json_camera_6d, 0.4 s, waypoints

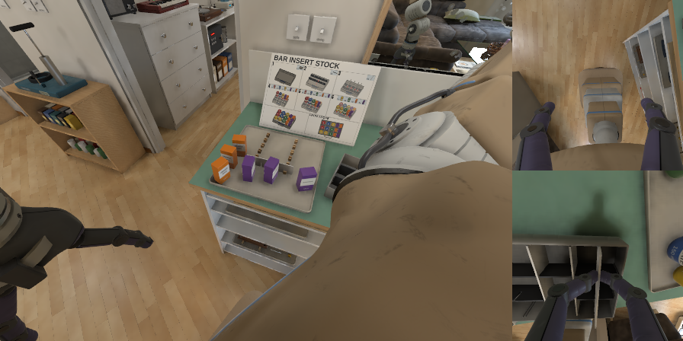R 493 40 624, -4 79 62, 84 36 -41, 0, tips 0 -5 145, 0 8 146. L -217 149 268, 0 67 74, 64 -57 51, 126, tips 0 75 146, 0 -74 147. Base. Head -50 48. Camera 564, 0 -67 -75
{"right": {"position": [0.493, 0.040, 0.624], "rotation": [0.542, -0.503, 0.673, 0.840, 0.359, -0.408], "gripper": 0.000, "thumb": [0.000, -0.005, 0.145], "index": [0.000, 0.008, 0.146]}, "left": {"position": [-0.217, 0.149, 0.268], "rotation": [-0.766, -0.477, 0.431, 0.643, -0.570, 0.512], "gripper": 0.126, "thumb": [0.000, 0.075, 0.146], "index": [0.000, -0.074, 0.147]}, "base": [0.000, 0.000, 0.000], "head": [-0.872, 0.838]}

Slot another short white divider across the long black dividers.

{"right": {"position": [0.494, 0.041, 0.626], "rotation": [0.542, -0.503, 0.673, 0.840, 0.359, -0.408], "gripper": 0.000, "thumb": [0.000, 0.022, 0.127], "index": [0.000, -0.032, 0.115]}, "left": {"position": [-0.217, 0.149, 0.268], "rotation": [-0.766, -0.477, 0.431, 0.643, -0.570, 0.512], "gripper": 0.126, "thumb": [0.000, 0.075, 0.146], "index": [0.000, -0.074, 0.147]}, "base": [0.000, 0.000, 0.000], "head": [-0.872, 0.838]}
